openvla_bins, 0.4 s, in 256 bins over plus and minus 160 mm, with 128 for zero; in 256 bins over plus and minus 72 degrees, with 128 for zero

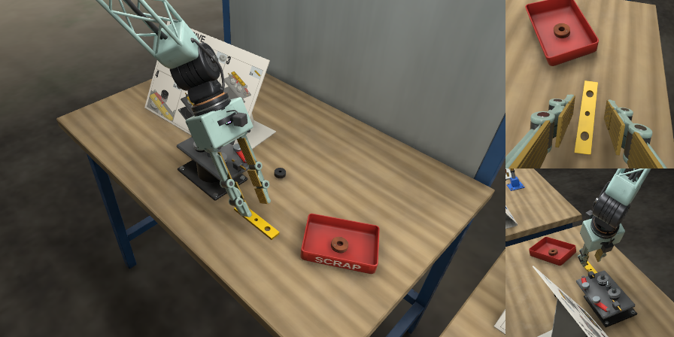R 0 77 1011, 37 89 27, -73 46 -51, 50. Camera 802, 0 -74 -67

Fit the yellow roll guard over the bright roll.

131 142 137 128 128 128 63
